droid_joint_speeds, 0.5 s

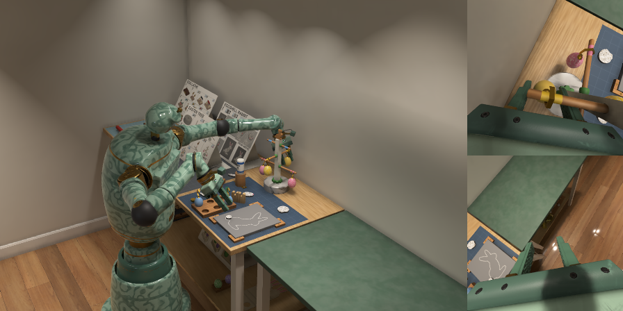R joints 116 63 -76 132 115 -113 105, 486 -253 314, 60 -1 -80, -2 -100 0, 46. L joints 87 61 -67 48 125 -89 157, 616 549 136, 38 -25 -89, -54 -84 1, 54. Torso joints 248. Base. Camera 914 -1970 1368, -21 88 -43, 97 23 0

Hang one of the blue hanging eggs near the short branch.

[0.00, 0.00, 0.00, 0.00, 0.00, 0.00, 0.00, 0.58, 0.05, 0.07, 0.01, 0.07, 0.03, -0.09, 0.07, 0.51, 0.000, 0.000, 0.000, 0.000]
